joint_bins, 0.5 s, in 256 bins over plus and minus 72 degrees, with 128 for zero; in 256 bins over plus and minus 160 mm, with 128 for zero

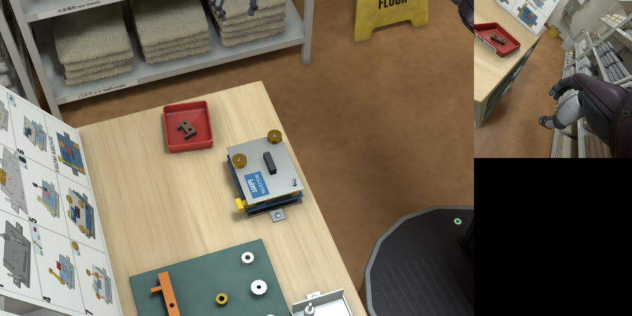R joints 128 95 -117 108 73 -69 29, 430 -451 942, 0 0 -100, 97 -23 0, 42, tips 13 12 104, 20 67 105, 5 67 105, -8 33 56, -18 32 50. Torso joints 569. Base. Camera 766 552 1923, -18 -56 -81, -94 34 -3

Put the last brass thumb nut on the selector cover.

128 142 127 112 115 130 130 134 128 128 128 128 128 128 128 128 128 128 128 128 128 128 128 128 128 128 128
